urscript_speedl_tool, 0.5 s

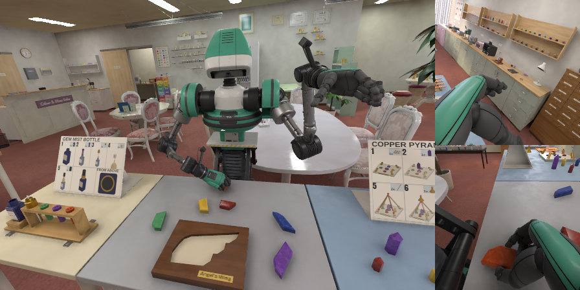R -5 559 842, 28 81 52, 88 0 -47, 22, tips 15 21 124, 15 72 125, 6 44 69, -10 40 61, -21 40 55. L 281 91 454, -42 44 -79, -80 23 55, 96, tips 15 12 123, 21 -106 124, 4 -106 125, -13 -107 122, -28 -104 102. Base. Camera 579, -3 38 92, 100 7 0

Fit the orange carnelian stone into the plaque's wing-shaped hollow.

speedl(in_tool([0.007, 0.011, -0.068, -0.06, 0.00, 0.08]), a=5) # right
rq_move(236) # right
set_thumb([0.000, 0.000, 0.000]) # right
set_index([0.001, -0.002, -0.001]) # right
set_middle([0.000, 0.000, -0.008]) # right
set_ring([0.000, 0.001, -0.006]) # right
set_little([-0.001, 0.001, -0.006]) # right
speedl(in_tool([0.000, 0.000, 0.000, 0.00, 0.00, 0.00]), a=5) # left
rq_move(0) # left
set_thumb([0.000, 0.000, 0.000]) # left
set_index([0.000, 0.000, 0.000]) # left
set_middle([0.000, 0.000, 0.000]) # left
set_ring([0.000, 0.000, 0.000]) # left
set_little([0.000, 0.000, 0.000]) # left
set_base([0.000, 0.000, 0.000])
